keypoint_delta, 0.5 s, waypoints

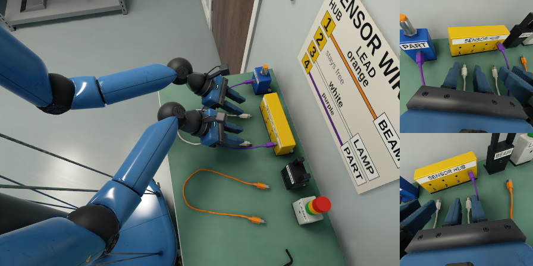R 102 713 321, 82 58 1, 1 0 -100, 25. L 112 713 425, 80 57 -17, -21 0 -98, 34. Base. Camera 777, -2 91 42, 100 2 0

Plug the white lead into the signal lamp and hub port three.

R520544504502500493499500493 L520544495500501501499501502 B500500500
